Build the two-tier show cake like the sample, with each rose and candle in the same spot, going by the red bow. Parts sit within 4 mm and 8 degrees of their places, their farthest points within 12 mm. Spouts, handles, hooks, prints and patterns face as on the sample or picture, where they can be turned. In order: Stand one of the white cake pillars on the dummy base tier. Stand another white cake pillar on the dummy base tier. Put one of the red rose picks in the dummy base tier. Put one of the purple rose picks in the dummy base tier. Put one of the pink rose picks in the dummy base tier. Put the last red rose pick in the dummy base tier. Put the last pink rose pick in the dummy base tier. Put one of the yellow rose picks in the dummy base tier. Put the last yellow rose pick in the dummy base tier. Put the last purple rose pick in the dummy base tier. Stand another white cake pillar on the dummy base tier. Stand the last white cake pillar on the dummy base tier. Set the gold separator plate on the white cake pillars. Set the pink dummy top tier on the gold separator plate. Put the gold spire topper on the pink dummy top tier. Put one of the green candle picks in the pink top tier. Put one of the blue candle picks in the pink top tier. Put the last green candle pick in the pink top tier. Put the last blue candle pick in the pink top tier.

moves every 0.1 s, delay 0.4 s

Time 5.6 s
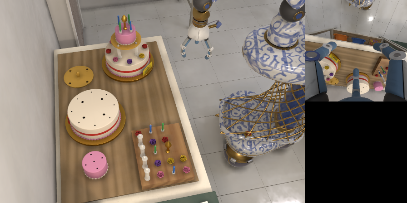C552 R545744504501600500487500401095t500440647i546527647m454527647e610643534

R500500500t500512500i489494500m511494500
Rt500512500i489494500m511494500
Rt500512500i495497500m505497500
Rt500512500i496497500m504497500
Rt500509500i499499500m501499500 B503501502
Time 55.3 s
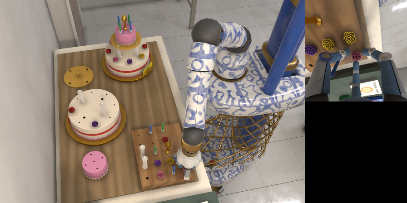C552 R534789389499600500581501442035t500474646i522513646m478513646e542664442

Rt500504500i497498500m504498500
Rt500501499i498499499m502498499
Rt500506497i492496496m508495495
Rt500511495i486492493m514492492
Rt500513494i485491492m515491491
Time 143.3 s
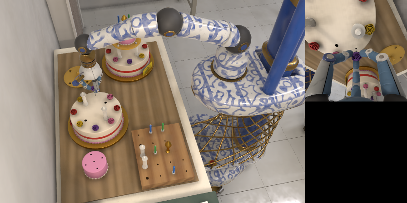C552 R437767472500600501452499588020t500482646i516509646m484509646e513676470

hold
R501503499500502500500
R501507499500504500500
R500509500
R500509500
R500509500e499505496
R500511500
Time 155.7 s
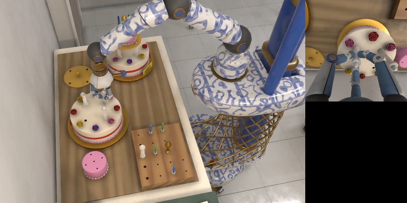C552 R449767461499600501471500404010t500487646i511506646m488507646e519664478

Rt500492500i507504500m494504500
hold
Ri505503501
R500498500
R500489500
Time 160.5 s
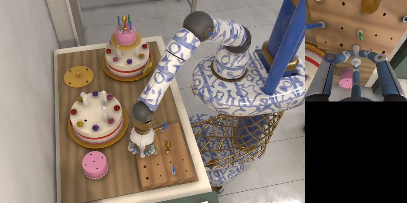C552 R491780405497600499488499401017t500484646i514508647m485509646e535663449

Rt500514492i482490488m516491489
Rt500511494i486492491m512493492
Rt500510495i487493492m512493493
hold
hold
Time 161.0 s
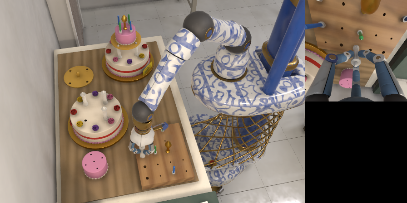C552 R491780405497600499488499401011t500486646i512506647m488507646e535663449

R500489500
R499477501
R492464505
R483457510
R468461519t500511495i486492492m513492492
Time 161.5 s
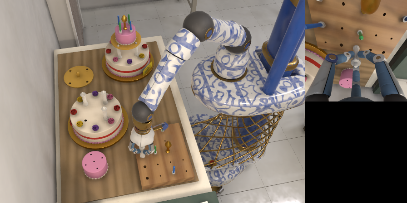C552 R491780405497600500488499401010t500487646i511506646m488507646e535663449

R454470526t500512494i484491491m515491491
R446478530t500514493i482490489m517490490
R445483531t500515492i481489488m518490489
R445485531
R445486531t500514492
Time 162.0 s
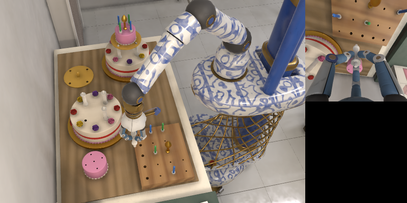C552 R481761410497600499488499401010t500487646i511506646m488507646e536657457

R445487532
R446490531
R452499527
R461508521
R477513512
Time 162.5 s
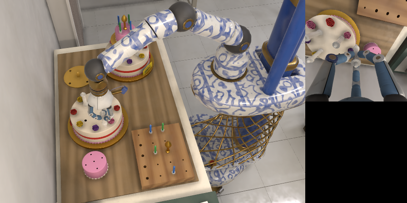C552 R451752426498600499488499401010t500487646i511506646m488507646e523665464

R490515505
R497511501499500501500
R499508500
hold
hold
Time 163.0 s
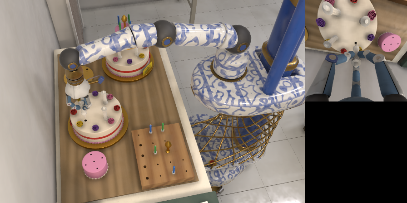C552 R431754437498600499488499401010t500487646i511506646m488507646e508687468

hold
hold
hold
R500503500
R500506500
R501507500
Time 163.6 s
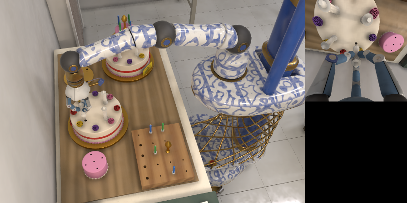C552 R431757437497600499488498401010t500487646i511506646m488507646e508688469

R501507500
R500507500
R500509500
R500510500
R500513500
R500516500
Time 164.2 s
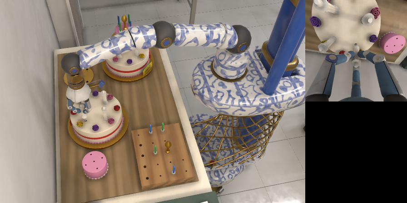C552 R431759437497600499488498401010t500487646i511506646m488507646e508688469

R500517500
R500517500
R500516500
R500512500m517489489
hold
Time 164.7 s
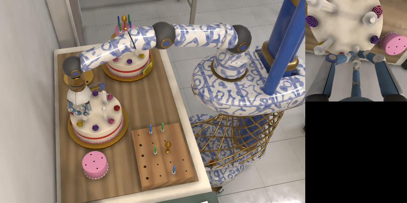C552 R431764437497600498488498401010t500488645i511507646m488507646e507689468

hold
R500504500t500507497i490495495m509494495
R500501500t500501500i499500500m501500500
R500501500t500499500i501500500m499501500
Rt500499500i501501500m499501500
Rt500498499i501501499m499501499
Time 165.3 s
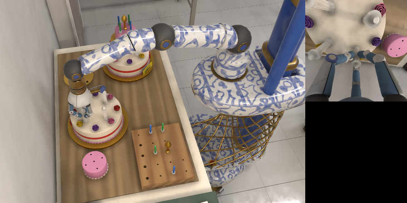C552 R431767437497600498488498401010t500488645i511506646m488507645e507690468

Rt500498500i502501500m498501500
Rt500492500i508504500m494503500
Rt500493501
Rm496502501
R500498500i502501501
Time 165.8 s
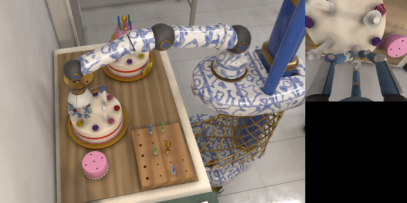C552 R431767437497600499488498401015t500485646i513508646m486509646e507690468

R500490500
R500480500
R500466503
R498457509500501501500
R494463526499502502500
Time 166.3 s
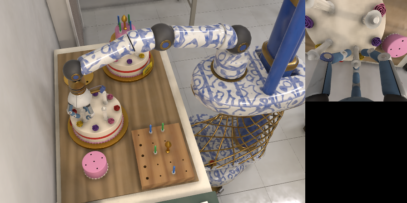C552 R431767437497600499488498401030t500478646i520512646m480512646e507690468

R490477542499503503500
R486494553499504503500
R486507555499505503500
R486514555498505504500
R486516555498505505500
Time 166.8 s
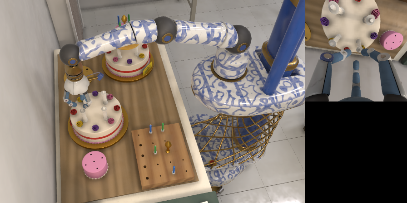C552 R429750442495600498487497401030t500478646i520512647m480512647e509683472

R486516555499505505500
R486517555499505504500
R485517555499505505500
R485518555499505505500
R486520554499505505500
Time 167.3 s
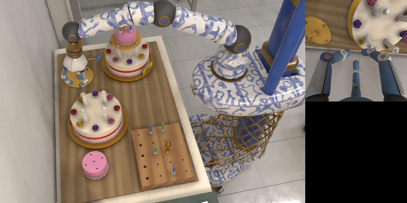C552 R421753471488599495479493403030t500477646i520512647m480512647e508678487

R487523552499505505500
R488529548500505504500
R489534541500504504500
R492535528500503503500
R496531516500503503500
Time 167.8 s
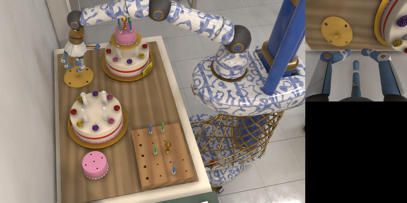C552 R413762498481598494472489405030t500477646i520512647m480512647e505684502

R498524507
R499516502
R499510500
R500506500
R500503500
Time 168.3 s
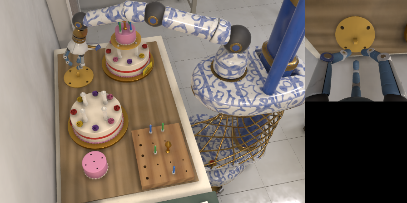C552 R407780519474596495465485407030t500477646i520512647m480512647e502699512

R500501500
hold
hold
hold
R500506498
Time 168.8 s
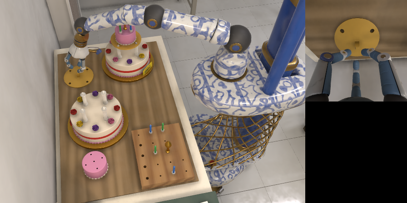C552 R407786520473596495465485408030t500477646i520512647m480512647e501702512

R500512496
R500519497499500500500
R500521499
R500519500
R500513499
R500506500
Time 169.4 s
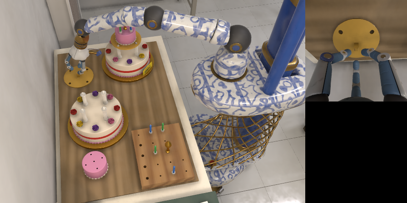C552 R407788519473596495465485408030t500477646i520512647m480512647e501704512

hold
R500500500
hold
Rt500502500i497498500m502498500
Rt500504500i495497500m504497500
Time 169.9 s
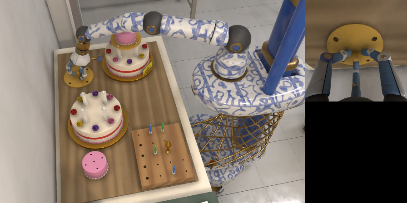C552 R407797519473596494465485408030t500477646i520512647m480512647e500710512

Ri495497500m505497500
Rt500504501i495497500m505498500
Rt500504501i495497500m505498500
Rt500505500i495497500m505497500
Rt500500499i494497499m505497499
Ri499499499m505497500
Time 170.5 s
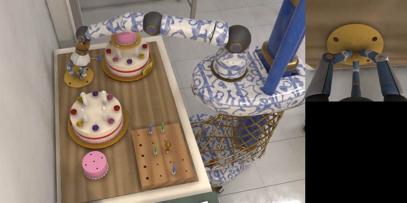C552 R407797518473596494465485408021t500481646i516509647m484509647e500710512

Rt500508497i491495495m507496496
Rt500516494i485491490m514492491
Rt500520491i479487486m519489486
hold
Rt500516491i480485486
hold
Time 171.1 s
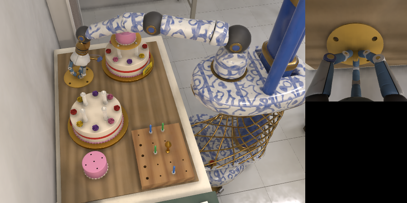C552 R407797518473596494465485408014t500482647i512507647m489506648e500710512

hold
R500490500
R500478500
R500461500
R501450498i481485486m516490489
R504443492e508458491
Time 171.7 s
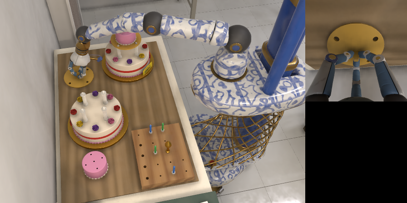C552 R407797518473596494465485408009t500486646i510508647m491506646e500710512

R507442484
R513447472
R518456462
R521466454
R523475449i481484486
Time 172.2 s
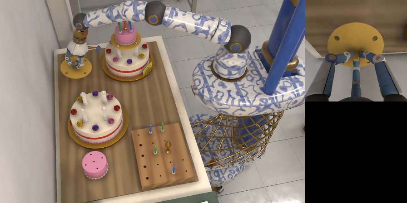C552 R407776517473596494465484408009t500486646i511507647m491506645e503694510

R525482446
R526485445
R525485445
R525485445500501500500
R525486446
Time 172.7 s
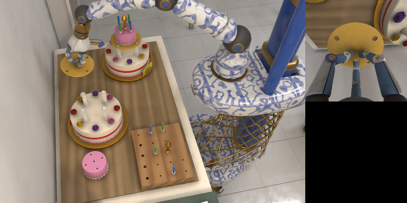C552 R416755500472596494465484408009t500485646i511507647m491506645e512669499

R525488447t500517491i482483485
R521493454
R517497463
R512502475
R507506485
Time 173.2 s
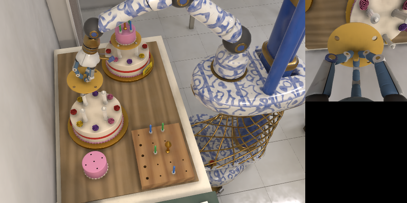C552 R431746467472596495464484408009t500485646i511507647m491506645e524656484

R503507494
R501506499
R500503500
hold
Ri482483486m515490490
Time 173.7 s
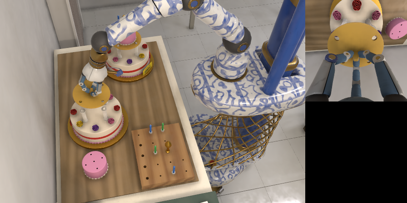C552 R440746450472596495464484408009t500485646i511507646m491505645e529654476

hold
hold
R499504500500500497500
R498509499501500494500
R497512499502500492500
R498512499501500493500t501517491i482482486m514491491
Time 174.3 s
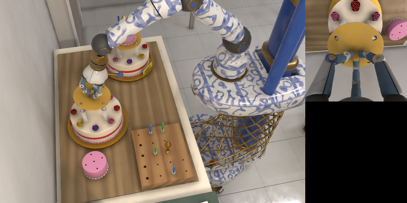C552 R440747449472596495464484408009t500485646i511506647m491505645e528654476

R499510500500501496500
R500508500
R500507500
R500508500
R500509500
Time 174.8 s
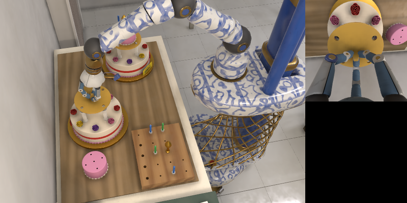C552 R439753449483598497462490408009t500485646i511506647m491505645e523660475

R500509500
R500509500
Rt501518491m512492492
hold
hold
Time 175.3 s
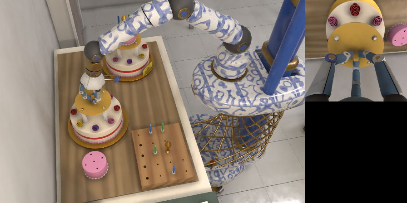C552 R439756449482598496462490408009t500485647i511506646m492505645e521662475

R500509500
R500510500
R500510500t500517491i479488486m517490488
hold
hold
hold
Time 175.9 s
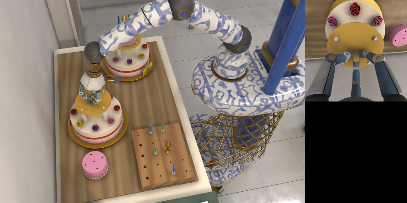C552 R439757449482598496462490408009t500485646i511506646m492505645e521662475

R500505499t500512495i485489491m512492493
R500502499t500504499i495496498m504497498
R500501499t500499500i501500500m499500500
Rm499501500
Rt500499499i501501499m499501499
Rt500498500i502501500m498501500
Rt500494500i507503500m494503501
